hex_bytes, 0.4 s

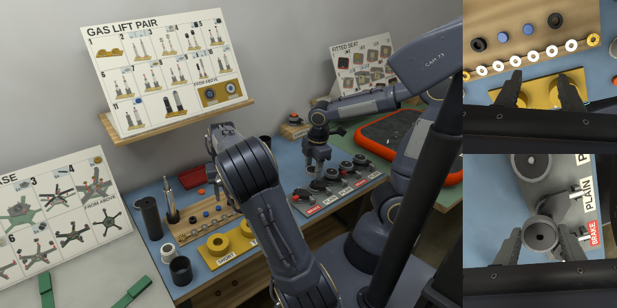R 263 655 839, -1 100 0, 32 0 -95, 49. L -42 634 698, 0 100 0, 98 0 19, 48. Base. Camera 1507, -2 56 83, 100 4 0

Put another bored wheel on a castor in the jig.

8418AD8238008077EDA39800800800800800800910800800800
